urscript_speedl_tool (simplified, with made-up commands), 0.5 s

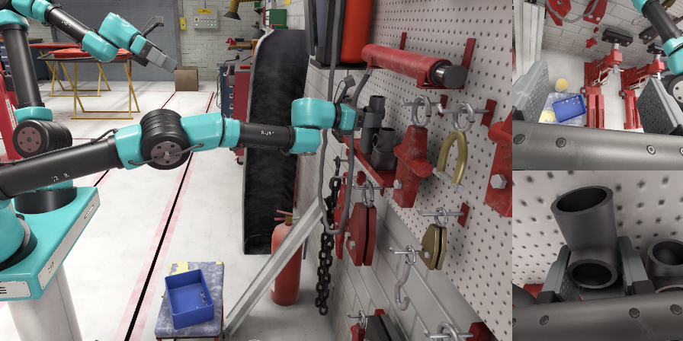R 327 253 955, 99 7 13, 13 0 -99, 41. L -278 136 1143, 84 50 -22, -8 -29 -95, 94. Camera 1387, 1 40 92, 100 -1 0

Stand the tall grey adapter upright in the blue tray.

right: speedl(in_tool([-0.015, 0.000, -0.168, -0.02, 0.00, 0.00]), a=5)
right: rq_move(169)
left: speedl(in_tool([0.000, 0.000, 0.000, 0.00, 0.00, 0.00]), a=5)
left: rq_move(0)
